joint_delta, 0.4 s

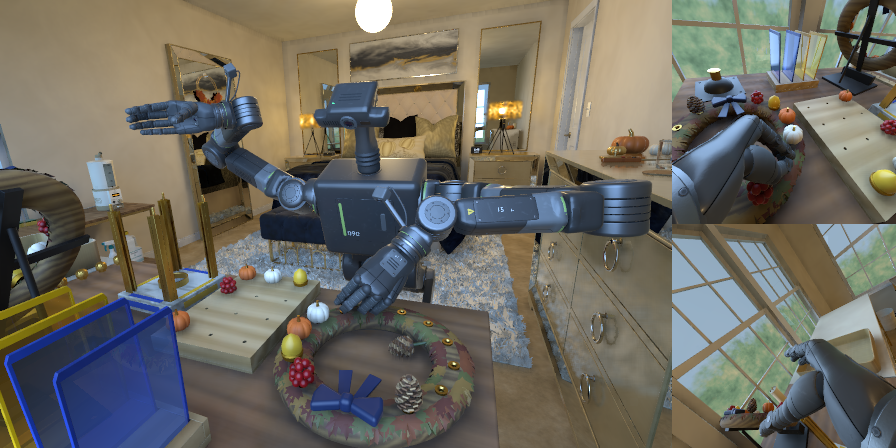R joints 41 114 32 135 60 -92 151, 431 -382 397, 98 2 -18, 5 -99 15, 96, tips 15 -12 123, 21 106 124, 4 106 125, -13 107 122, -28 104 102. L joints 122 57 -98 133 62 -45 101, 480 53 54, -5 -64 -76, -100 8 0, 0, tips 14 -40 124, 23 -49 125, 6 -49 125, -10 -41 60, -21 -40 55. Torso joints 92. Base. Camera 992 247 357, -89 -36 -27, -36 93 -4

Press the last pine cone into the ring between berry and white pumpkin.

R501500500500500500500500 L500494502497499498504500t501496499i500500499m500501499r500500500l500500500 B500500500
